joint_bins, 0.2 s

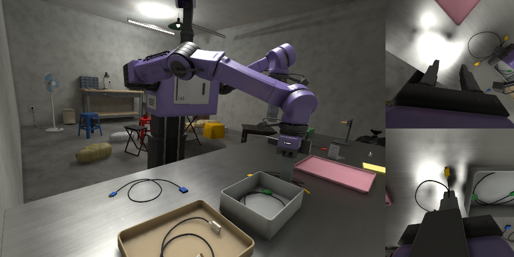R joints 105 -10 41 44 -18 -79 42, 622 9 45, 4 2 -100, 32 -95 0, 3. L joints 128 37 61 106 90 94 69, 467 133 182, 0 -1 -100, 63 -77 0, 51. Torso joints 734. Base. Camera 871 -493 277, -80 55 -22, 55 83 6

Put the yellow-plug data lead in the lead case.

145 131 133 131 139 113 132 0 128 128 128 128 128 128 128 138 128 128 128 128
